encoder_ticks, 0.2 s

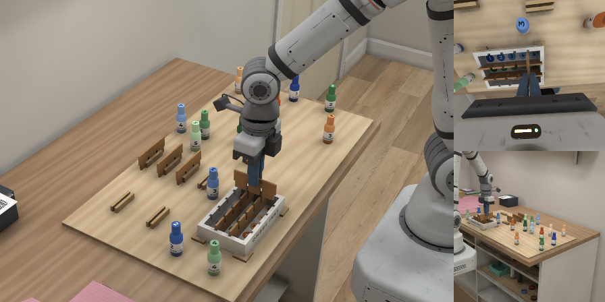R joints -28 10 127 0 44 25, 399 180 96, -1 0 -100, 5 -100 0, 3. Torso joints 405. Camera -103 1093 894, 43 -69 -58, -84 -55 3
1731,2157,3495,2051,2543,2333,3,405

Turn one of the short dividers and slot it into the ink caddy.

1728,2167,3506,2045,2516,2341,0,405
